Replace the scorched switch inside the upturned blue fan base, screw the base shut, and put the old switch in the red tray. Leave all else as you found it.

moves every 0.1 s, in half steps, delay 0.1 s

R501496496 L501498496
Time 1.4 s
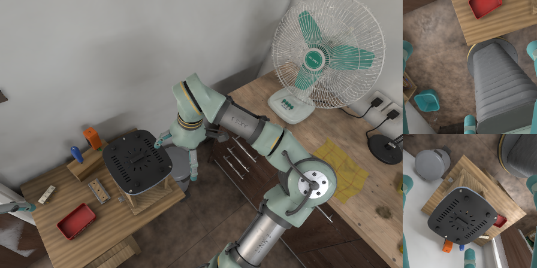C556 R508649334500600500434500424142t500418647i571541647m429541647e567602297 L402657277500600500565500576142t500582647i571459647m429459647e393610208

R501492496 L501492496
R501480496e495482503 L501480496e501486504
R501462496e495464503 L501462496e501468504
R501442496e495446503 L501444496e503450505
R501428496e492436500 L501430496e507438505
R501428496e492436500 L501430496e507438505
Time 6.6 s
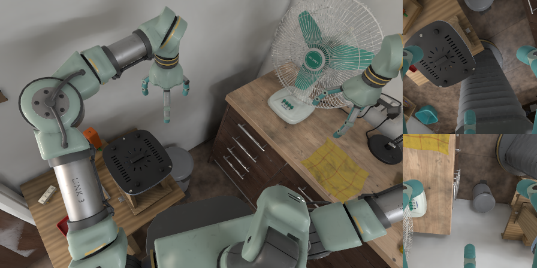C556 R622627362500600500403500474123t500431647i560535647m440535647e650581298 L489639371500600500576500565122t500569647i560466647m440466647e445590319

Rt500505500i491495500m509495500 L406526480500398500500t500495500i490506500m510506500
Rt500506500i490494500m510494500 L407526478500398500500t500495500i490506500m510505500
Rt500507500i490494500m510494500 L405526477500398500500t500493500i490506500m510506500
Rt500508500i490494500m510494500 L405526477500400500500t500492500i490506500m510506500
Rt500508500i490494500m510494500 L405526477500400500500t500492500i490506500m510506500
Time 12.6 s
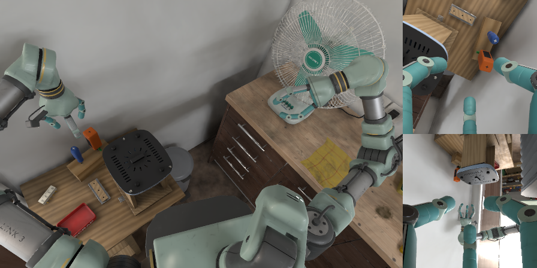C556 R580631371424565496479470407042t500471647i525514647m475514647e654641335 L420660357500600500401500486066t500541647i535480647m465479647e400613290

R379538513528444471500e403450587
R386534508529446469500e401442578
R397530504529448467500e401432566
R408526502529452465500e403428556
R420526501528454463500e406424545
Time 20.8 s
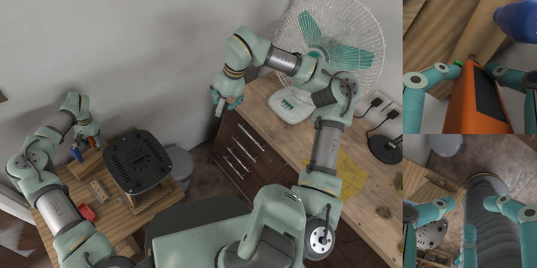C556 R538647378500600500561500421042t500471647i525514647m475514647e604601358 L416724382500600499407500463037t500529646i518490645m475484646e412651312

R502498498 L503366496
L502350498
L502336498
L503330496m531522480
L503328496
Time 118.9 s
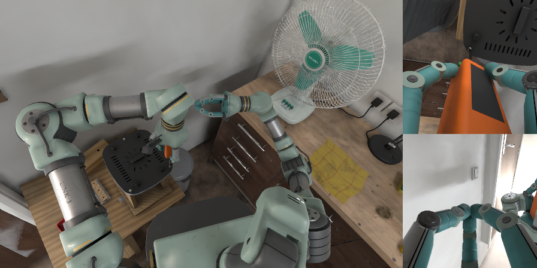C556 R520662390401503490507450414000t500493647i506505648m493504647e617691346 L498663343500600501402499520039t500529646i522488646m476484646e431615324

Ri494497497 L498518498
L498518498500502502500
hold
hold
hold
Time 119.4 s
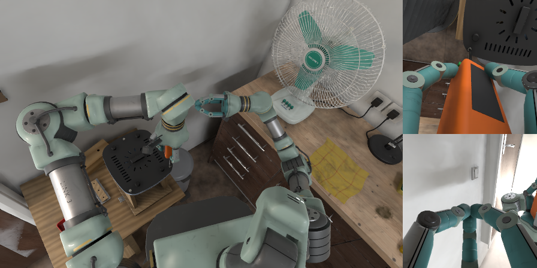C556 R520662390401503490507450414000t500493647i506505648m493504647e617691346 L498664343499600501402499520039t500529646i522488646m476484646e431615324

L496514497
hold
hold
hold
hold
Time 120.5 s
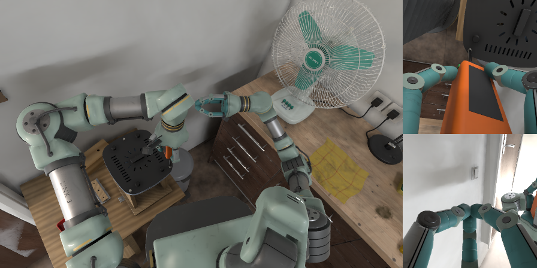C556 R520662390401503490507450414000t500493647i506505648m493504647e617691346 L498664342499600501402499519040t500529646i519486645m473486646e431615324

L498506498500492500500i474522481m538517479
L498502498500480500500
Rm504498498 L499498496500468500500
L497496495500466500500
L497494493500474500500
L497492493
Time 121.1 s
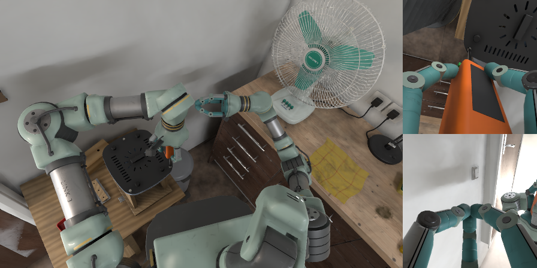C556 R520662390401503490507450414000t500493647i506505648m493504647e617691346 L498664343499600501400499505039t500529646i521489646m475484646e431616325

L497486493
L496478491
L483460482498502502500
L465448471498504502500i469518479m533520479
L431454448498510502500
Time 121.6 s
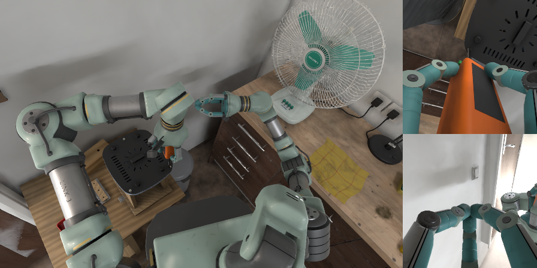C556 R520662390401503490507450414000t500493647i506505648m493504647e617691346 L497662342499600501400499499039t500529646i523490646m477483646e431615324

L399468423498516500500
L372486404498520500500i468516479m531521479
L366496396498522500500
L382510407498518500500
L408522427498514502500
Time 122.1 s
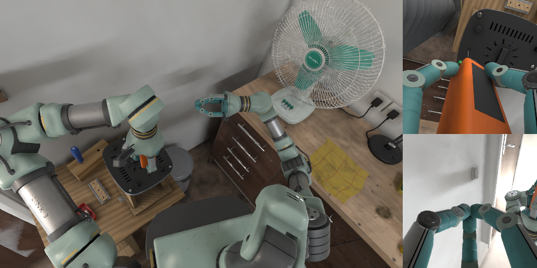C556 R520662390401503490507450414000t500493647i506505648m493504647e617691346 L482656330499600500400499507039t500529646i523490646m477483646e414612309

L444522454498510502500
L474514477
hold
L501498496i468515479m531522479
hold
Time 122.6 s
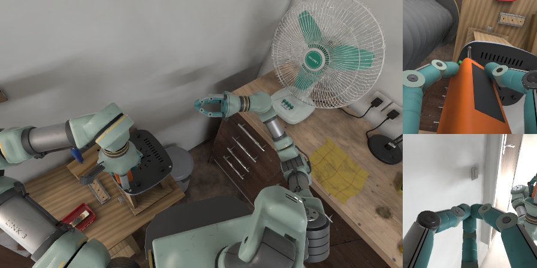C556 R520662390401504490507450414000t500493647i506505648m493504647e617691346 L467660319499600499401499516039t500529646i523490646m477483646e403616297

hold
hold
L501498496502500498500
L503502496504500499500
L503508496
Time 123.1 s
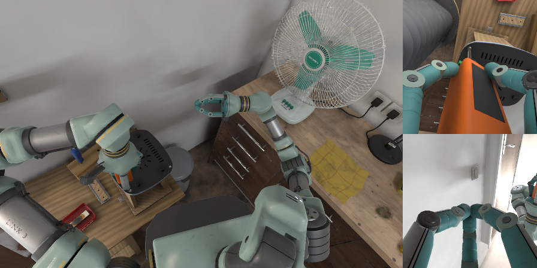C556 R520662390401504490507450414000t500493647i506505648m493504647e617691346 L467660319499600499401499516039t500529646i523490646m477483646e403616297

L502512498504500499500i467515479m531523479
L500514498
L500514498
L501512496
L500514498
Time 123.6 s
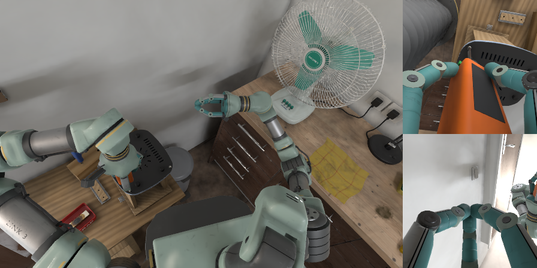C556 R520662390401504490507450414000t500493647i506505648m493504647e617691346 L467662319500600501401499516039t500529646i523489646m477483646e402618296

L500516498
hold
L500516498i468516479m532521479
L498518498
L498518498
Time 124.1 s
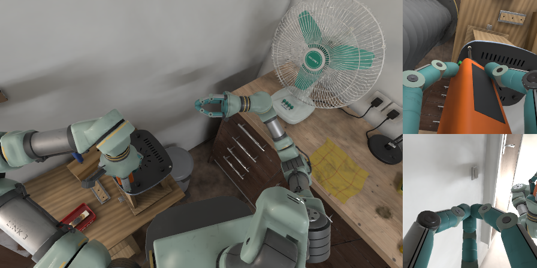C556 R520662390401503490507450414000t500493647i506505648m493504647e617691346 L467663319499600501401499516039t500529646i523490646m477483646e403618297

L498518498
L498520498
hold
hold
hold
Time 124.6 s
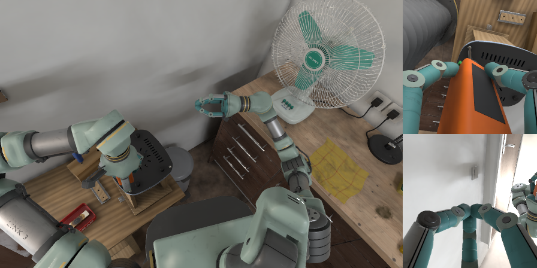C556 R520662390401503490507450414000t500493647i506505648m493504647e617691346 L467663319499600501401499516039t500529646i523490646m477483646e402618297

hold
hold
hold
hold
hold
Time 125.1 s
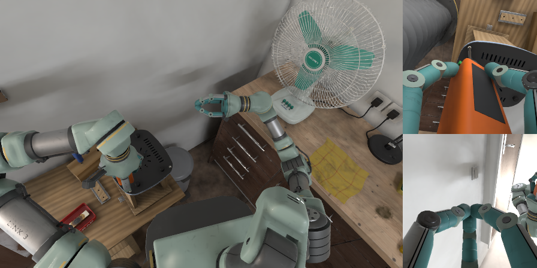C556 R520662390401503490507450414000t500493647i506505648m493504647e617691346 L467664319499600501401499516039t500529646i523490646m477483646e402619297

hold
hold
hold
hold
hold
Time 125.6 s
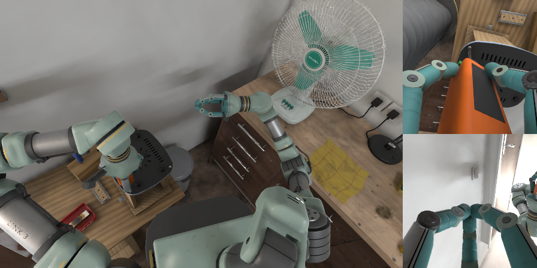C556 R520662390401503490507450414000t500493647i506505648m493504647e617691346 L467664319499600501401499516039t500529646i523489646m477483646e402619297

hold
hold
Li472519481m535518479
Li475521481m537516479
Lm538517478
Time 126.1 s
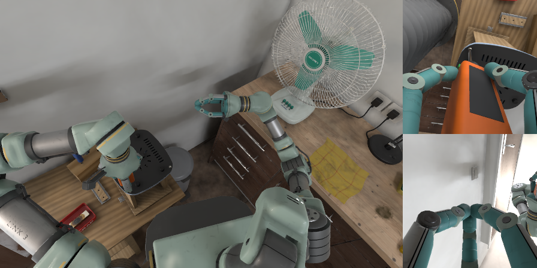C556 R520662390401504490507450414000t500493647i506505648m493504647e617691346 L467664318499600500401499514039t500529646i519486645m473486646e402619297

hold
Li475522481m538516478
hold
hold
L500504498502492498500i475523481m538515478
L501500496502478498500
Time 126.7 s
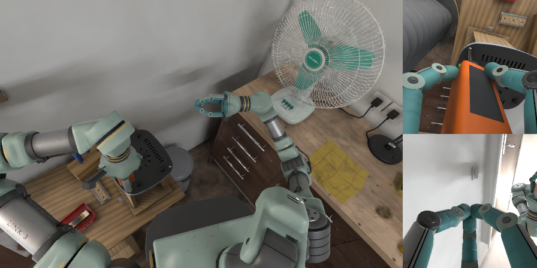C556 R520662390401504490507450414000t500493647i506505648m493504647e617691346 L467664318499600500401499514039t500529646i519487645m473486646e402619297

L499498496502466498500
L499494496502464500500
L499492496500472500500
L499490494
Rm505498498 L501486494i470519479m533520479
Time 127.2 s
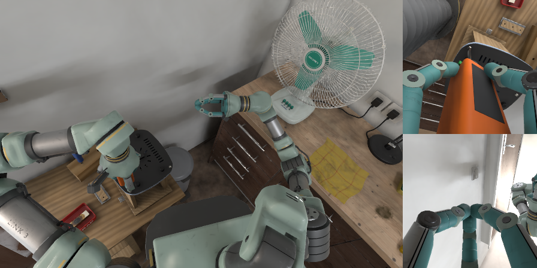C556 R520662390401504490507450414000t500493647i506505648m493504647e617691346 L467664319499600501400500495039t500528646i523490646m478482646e402620297

L499476496
Ri494497496 L496454501500498500500i468517478m530521480
Rm505498497 L487436514
L462444550500492500500
L432462585500486500500i466516478m529522480
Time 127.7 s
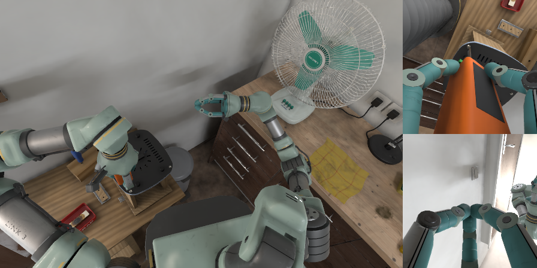C556 R520662390401504490507450414000t500493647i506505648m493504647e617691346 L466659319500600501400500492039t500529646i525492646m480481646e402617296

L409482612500480502500
L396494624500478502500
L391496627502478502500i466515478m528522480
L391498627502478502500
Ri495497497 L391496627502478502500
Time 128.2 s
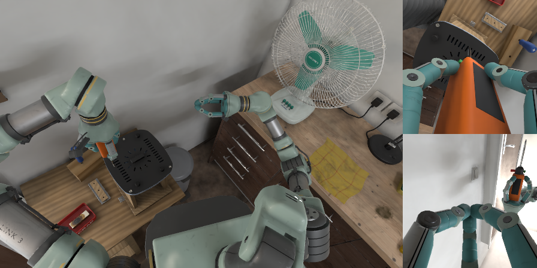C556 R520662390401504490507450414000t500493647i506505647m493504647e617691346 L450655339500600500402500480039t500529646i525491646m479482646e401614292

L393496630502476502500i466514478m528523480
L393496630502476502500
Rt500504498 L393498628502478502500
L398504623504478503500
L404510616504478503500
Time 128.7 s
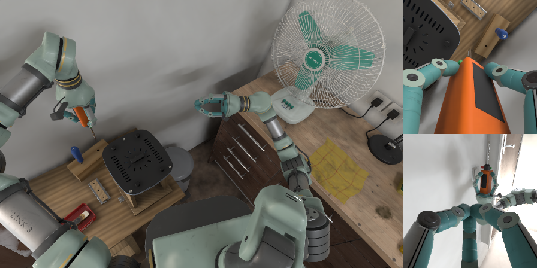C556 R520662390401504490507450414000t500493647i506505647m493504646e617691346 L429655364500600499406500465039t500529646i524491646m479482646e406612299

L425544591i465514478m528524480
L449588561502490502500
L473632531
L489656512
L498664502
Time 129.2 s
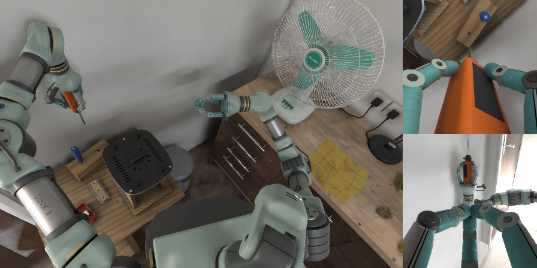C556 R520662390401504490507450414000t500493647i506505647m493504646e617691346 L415666382499600500410499456039t500529646i524491646m479482646e414618311

L500664498
L503664496i465513478m528525480
L503662496
L503628496
L503578496
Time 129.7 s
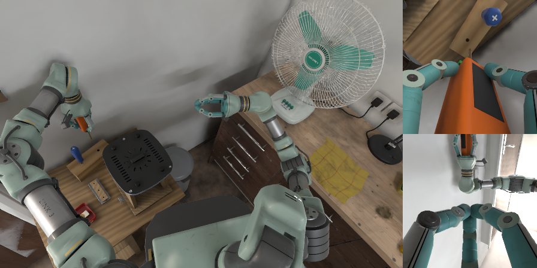C556 R520662390401504490507450414000t500493647i506505647m493504646e617691346 L414699382499600500410499456039t500529646i523490646m478483646e410638311

L503530496
hold
hold
hold
hold
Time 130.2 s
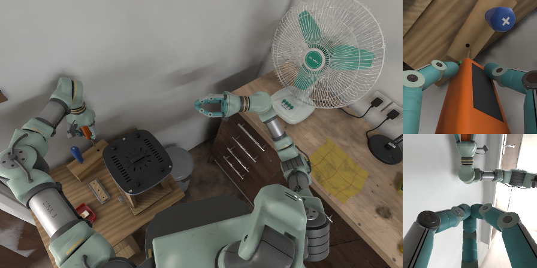C556 R520662390401504490507450414000t500493647i506505647m493504646e617691346 L414709382499600500410499456039t500529646i523490646m477483646e410644311

hold
hold
L503494496
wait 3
Rt500503498i495497497m504498498 L504510499498498498500m529526479
Rt500495500i503501499m497502500 L508526500499498496500
Rt500483500i514508500m487508500 L508540500
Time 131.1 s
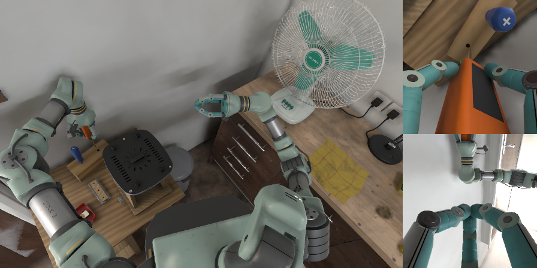C556 R520662390401504490507450414000t500493646i506505647m493504647e617691346 L414710382499600500410499456039t500529646i523489646m477483646e410644311

Rt500481500i519511500m482511500 L506546499498498498500
Rt500482500i517510500 L502550498
L503558496
L503562496
Ri502500500 L503564496
